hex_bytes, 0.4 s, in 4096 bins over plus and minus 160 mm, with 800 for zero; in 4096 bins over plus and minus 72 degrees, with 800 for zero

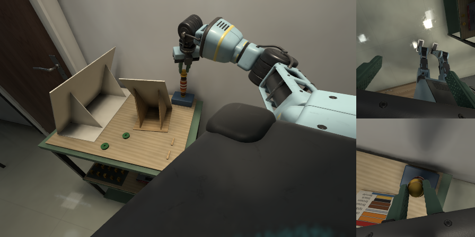R 28 344 672, -8 94 34, 97 0 23, 25. L -312 168 -112, 0 100 0, 70 0 72, 110. Base. Head -46 46. Camera 556, 0 71 70, 100 0 0

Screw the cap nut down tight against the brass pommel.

8017F981062E801D20D8C800800800800800800000800800800800800
